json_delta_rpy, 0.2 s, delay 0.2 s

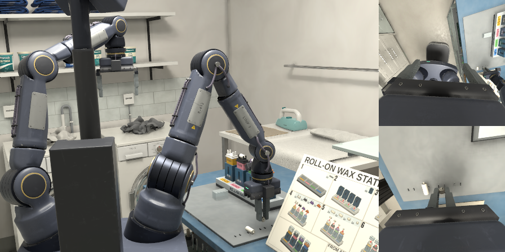R 156 -498 55, 0 0 -100, 32 -95 0, 15. L 374 -55 457, 0 0 -100, 0 -100 0, 110. Base. Camera -1096 -148 622, 98 -10 -20, -11 -99 -4

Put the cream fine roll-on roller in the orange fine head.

{"right": {"position": {"x": 23.6, "y": -9.0, "z": 37.7}, "rotation": {"roll": 0.9, "pitch": -2.5, "yaw": -0.1}, "grip": 0.11}, "left": {"position": {"x": -0.8, "y": -0.2, "z": 0.2}}}
